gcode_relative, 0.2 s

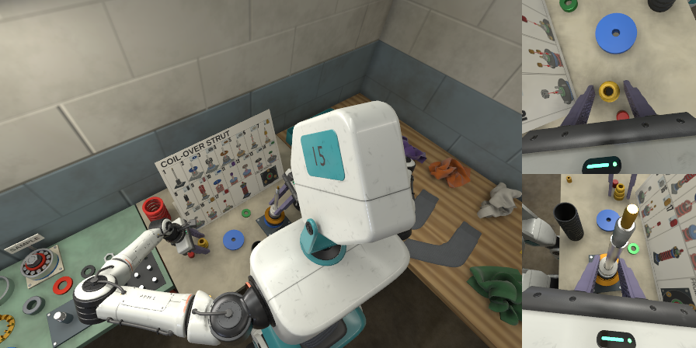R 376 -93 913, 7 57 -82, 99 -12 0, 38. L 427 216 799, -4 -42 -91, -100 9 0, 62. Base. Camera -60 246 1856, 52 -31 -80, -50 -87 2

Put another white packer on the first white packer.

T1 G91 G1 X0.2 Y0.1 Z-3.8 A0.0 B0.0 C0.0 S30.5
